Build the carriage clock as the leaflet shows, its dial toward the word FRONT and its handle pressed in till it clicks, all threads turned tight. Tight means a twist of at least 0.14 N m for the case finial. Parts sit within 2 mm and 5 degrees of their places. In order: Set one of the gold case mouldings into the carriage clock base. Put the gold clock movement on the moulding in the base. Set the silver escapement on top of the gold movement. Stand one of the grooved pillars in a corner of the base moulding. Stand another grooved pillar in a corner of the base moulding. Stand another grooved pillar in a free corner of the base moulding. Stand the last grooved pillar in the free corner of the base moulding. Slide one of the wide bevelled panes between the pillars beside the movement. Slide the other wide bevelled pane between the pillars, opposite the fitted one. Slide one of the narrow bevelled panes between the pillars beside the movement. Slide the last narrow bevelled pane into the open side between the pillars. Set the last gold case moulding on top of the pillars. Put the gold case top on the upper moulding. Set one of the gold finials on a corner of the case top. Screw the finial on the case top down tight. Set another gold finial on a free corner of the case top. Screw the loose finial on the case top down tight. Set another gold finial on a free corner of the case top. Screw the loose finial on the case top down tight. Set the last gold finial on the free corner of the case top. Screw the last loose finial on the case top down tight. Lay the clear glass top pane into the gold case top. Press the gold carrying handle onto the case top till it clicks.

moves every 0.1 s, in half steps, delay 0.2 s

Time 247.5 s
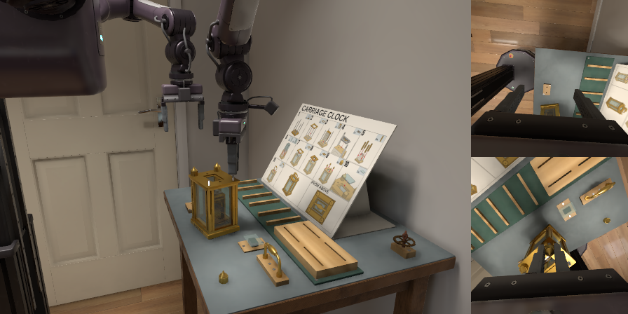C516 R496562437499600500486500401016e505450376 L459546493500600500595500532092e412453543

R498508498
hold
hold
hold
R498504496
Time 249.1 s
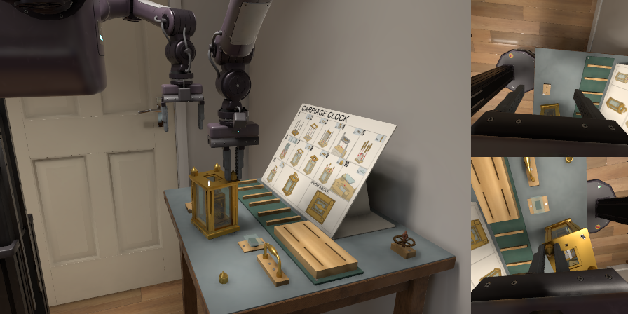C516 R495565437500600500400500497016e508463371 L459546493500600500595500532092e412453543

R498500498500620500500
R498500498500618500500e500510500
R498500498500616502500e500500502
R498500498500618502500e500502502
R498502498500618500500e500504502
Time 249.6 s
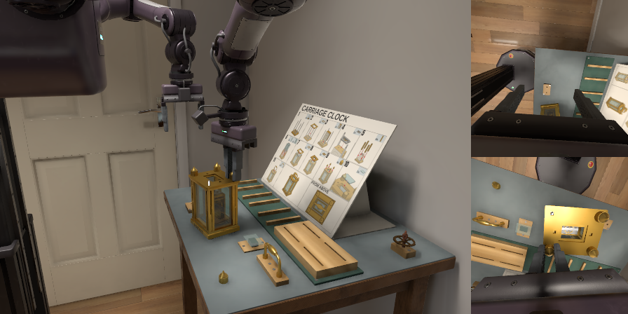C516 R496565437500600500463500593016e508468370 L459546493500600500595500532092e412453543

R498502498500618500500e500500504
R498500498500618500500e500500502
R498500498500616500500e500504502
R498500498500616502500e500502502
R498500498500616502500e500502502
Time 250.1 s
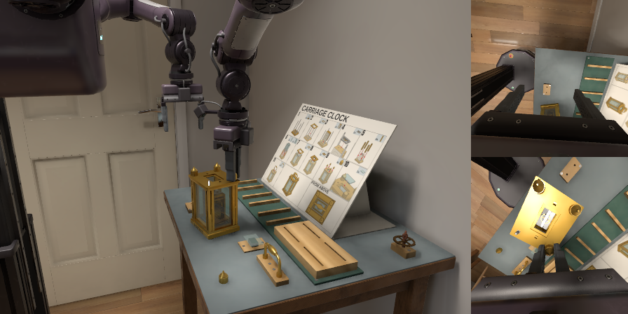C516 R496565437500600500558500581015e508469369 L459546493500600500595500532092e412453543

R498500498500618500500e500500506
R498500498500618500500e500504500
R498500498500618502500e500502504
R498500498500618502500e500504502
R498500498500616500500
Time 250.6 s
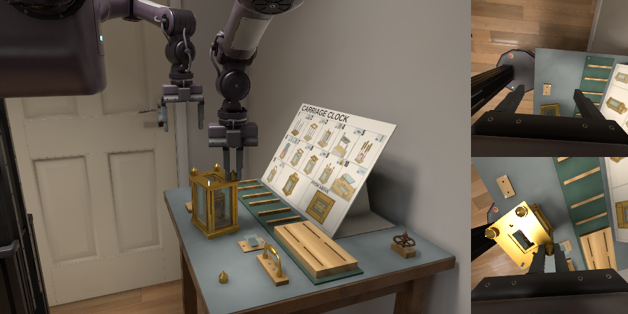C516 R495565437500600500599500484015e508469369 L459546493500600500595500532092e412453543

R498500498500608502500
R498500498500568502500
R498500498500524500500
R498500498500504500500
hold
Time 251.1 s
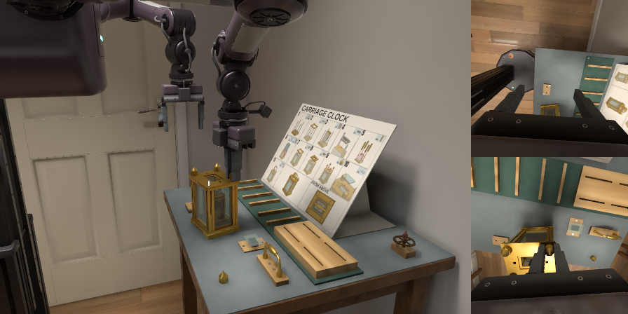C516 R495565437500600500553500415015e508473368 L459546493500600500595500532092e411454543

R498500498500500500510
R498500498500494500508
R498500498500484500500
R498500498500464500500e500488506
R500500498500440500500
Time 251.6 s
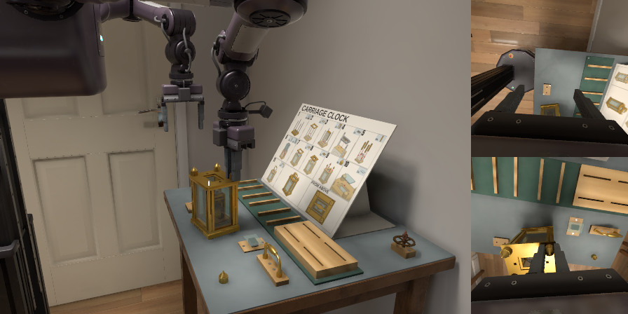C516 R495565437500600500560500420025e508473369 L459546493500600500595500532092e411454543

R500500496500412500500
R498500496502392500500e502474510
R498496498502384500500
R498496498500382500500
R498498498500382500500e498470516
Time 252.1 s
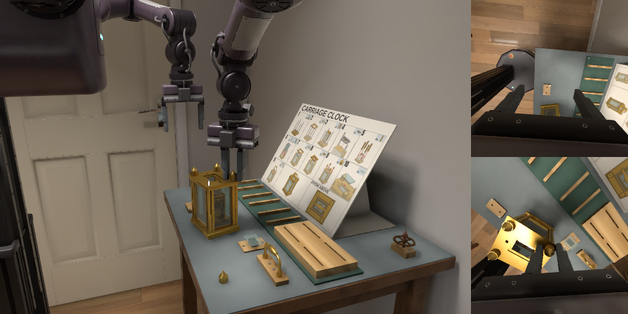C516 R495565437499600500600501499023e508466370 L459546493500600500595500532092e412453543

R498498496502382500500
R500498496502380500500
R500498496502380498500e494466520
R498498498502382498500
R496498498500382500500
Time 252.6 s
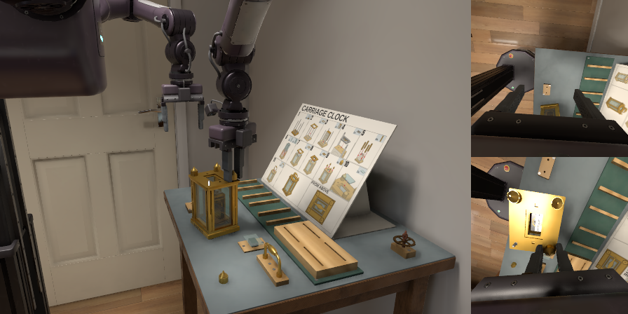C516 R496565437500600500543500590023e507458374 L459546493500600500595500532092e412453543

R498498498500382500500e492468520
R500498498502382500500
R500498496502382500500
R498498496500382500500e485464526
R498498498500382500500
